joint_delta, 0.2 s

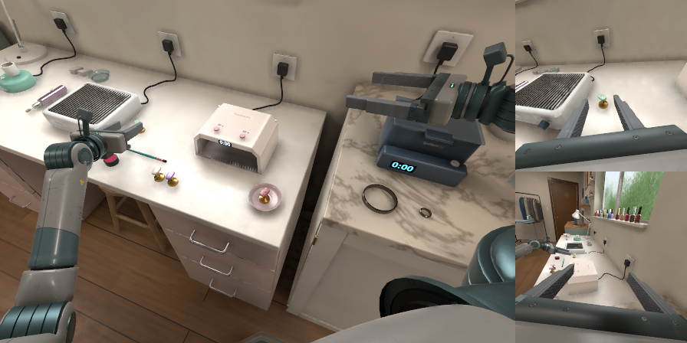R joints 70 112 -85 131 5 8 -97, 500 -444 278, 86 45 -26, 45 -89 -5, 128. L joints 37 8 -20 83 -152 49 -9, 871 88 61, 81 -42 -41, -46 -89 0, 60. Torso joints 630. Camera 138 -21 592, 59 -27 -76, -40 -91 1

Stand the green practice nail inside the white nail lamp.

R500500500500500501500500 L506490498473492481496500
